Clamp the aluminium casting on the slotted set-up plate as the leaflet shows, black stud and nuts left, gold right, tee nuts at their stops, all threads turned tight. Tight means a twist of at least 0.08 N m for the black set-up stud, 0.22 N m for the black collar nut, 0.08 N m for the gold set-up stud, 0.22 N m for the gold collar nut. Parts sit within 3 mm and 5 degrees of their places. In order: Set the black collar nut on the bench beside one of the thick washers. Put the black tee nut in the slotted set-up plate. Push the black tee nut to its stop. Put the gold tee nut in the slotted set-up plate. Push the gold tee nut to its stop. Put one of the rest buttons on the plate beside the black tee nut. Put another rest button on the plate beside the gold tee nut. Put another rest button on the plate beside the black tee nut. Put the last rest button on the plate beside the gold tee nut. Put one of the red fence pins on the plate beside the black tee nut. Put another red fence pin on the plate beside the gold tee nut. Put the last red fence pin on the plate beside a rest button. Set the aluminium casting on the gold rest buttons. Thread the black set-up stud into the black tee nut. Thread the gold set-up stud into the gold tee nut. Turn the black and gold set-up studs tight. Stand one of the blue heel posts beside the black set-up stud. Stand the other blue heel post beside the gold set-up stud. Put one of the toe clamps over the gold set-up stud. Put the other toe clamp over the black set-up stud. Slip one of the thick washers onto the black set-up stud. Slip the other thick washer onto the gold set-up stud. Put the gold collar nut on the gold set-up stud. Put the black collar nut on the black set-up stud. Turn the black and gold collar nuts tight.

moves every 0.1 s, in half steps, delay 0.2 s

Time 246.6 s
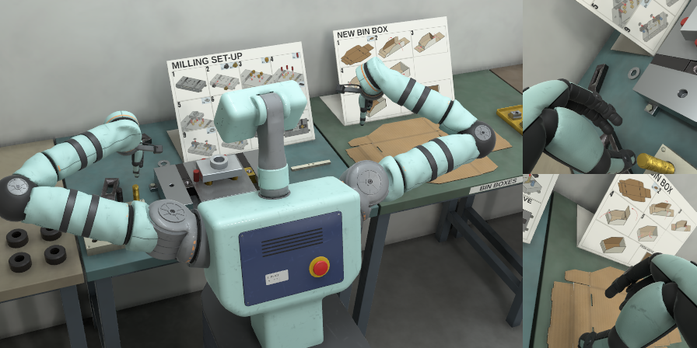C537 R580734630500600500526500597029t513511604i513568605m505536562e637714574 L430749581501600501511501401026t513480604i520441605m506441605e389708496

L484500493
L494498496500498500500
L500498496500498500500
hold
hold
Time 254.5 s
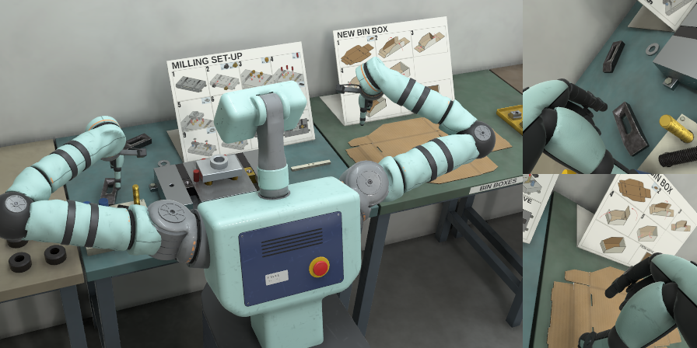C537 R580734630500600500526500597029t513511604i513568605m505536562e637714574 L422749577500600500519500402060t513511603i513412604m505463563e391709487

L500500498
Re502484496 Le500486502
R502498498e502474492 Le500478502
Re504468492 Le500472504
R500502498e502468494 Le500472506
R500500500e502462492 Le500468506
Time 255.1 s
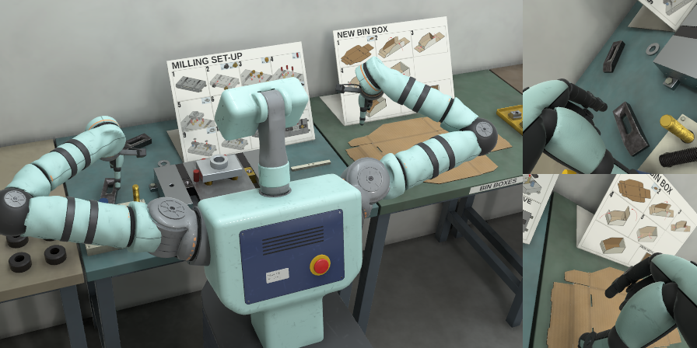C537 R580734630500600500526500597029t513511604i513568605m505536562e638711573 L422749577500600500519500402061t513511603i513411604m505463562e391706487

Re502456490 Le500466506
Re502452490 L500500498e500462508
Re502448494 Le498460510
Re500442494 Le498460512
Re498438496 Le498460512
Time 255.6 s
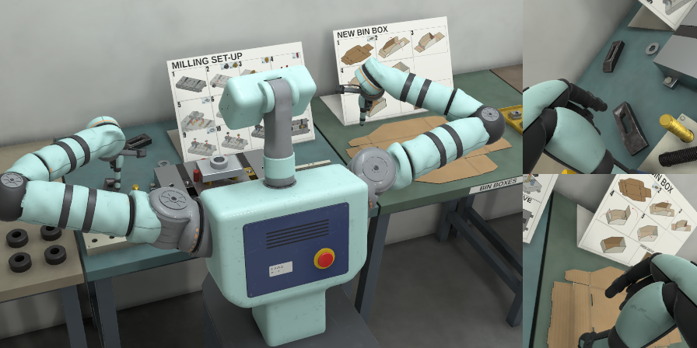C537 R580734630500600500526500597029t513511604i513568605m505536562e639701570 L422749577500600500519500402061t513511603i513411604m505463562e391698487

Re496438498 Le501460514
Re494438500 Le501462514
R500498498e492440502 Le501466514
Re492442504 Le501470514
Re490444506 Le501472514
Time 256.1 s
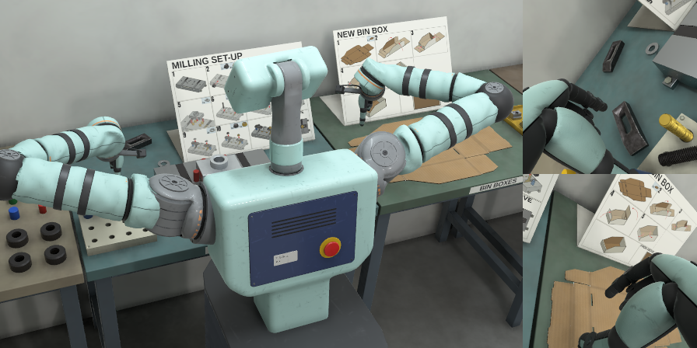C537 R580734630500600500526500597029t513511604i513568605m505536562e638685569 L422750577500600500519500402061t513511603i513411604m505463562e391686490

Re490446508 Le500472512
Re488448510 Le500474512
Re488450512 Le500476512
Re486450513 L502496498e500476512
R500496498e486452513 Le502478512
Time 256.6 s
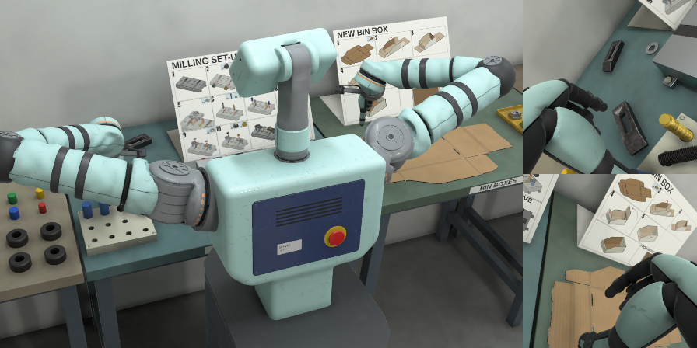C537 R580734630500600500526500597029t513511604i513568605m505536562e636670570 L422750577500600500519500402061t513511603i513411604m505463562e391678493

Re488464512 Le500482510
R500494498e490472510 L500496498e500486508
Re492478508 Le500490506
L500496498
Re496490504 L500494498e500494502
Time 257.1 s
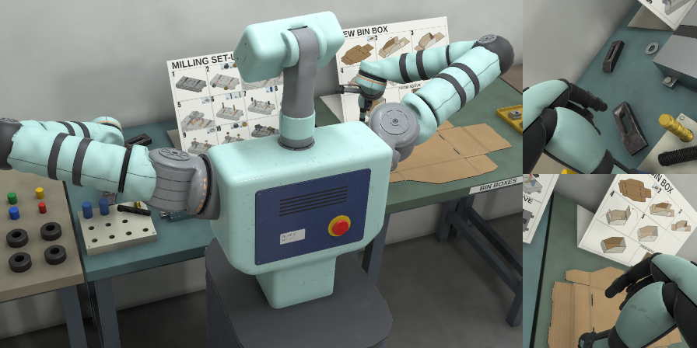C537 R580734630500600500526500597029t513511604i513568605m505536562e633658573 L422750577500600500519500402061t513511603i513411604m505463562e392673496

hold
hold
hold
hold
hold
